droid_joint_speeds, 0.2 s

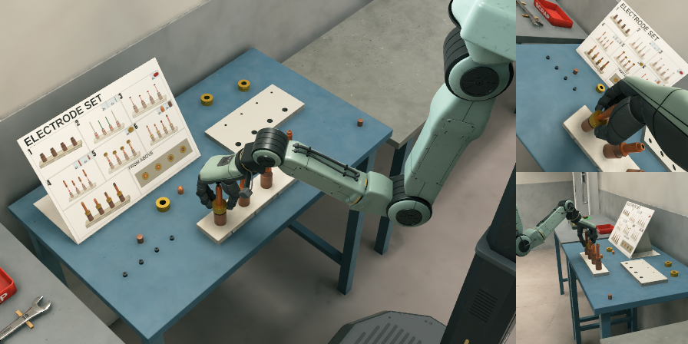R joints -31 3 115 -11 -82 15, 521 239 89, 0 0 -100, 97 23 0, 25, tips 13 33 148, 31 77 150, 8 75 149, -14 52 67. Torso joints 734. Base. Camera -243 1038 1402, 42 -53 -74, -78 -63 0

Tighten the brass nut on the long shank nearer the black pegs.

[-0.04, 0.01, -0.02, -0.07, -0.02, 0.10, 0.93, 0.000, 0.000, 0.000, 0.000, 0.000, 0.000, 0.000, 0.000, 0.000, 0.000, 0.000, 0.000, 0.000, 0.000, 0.000, 0.00]
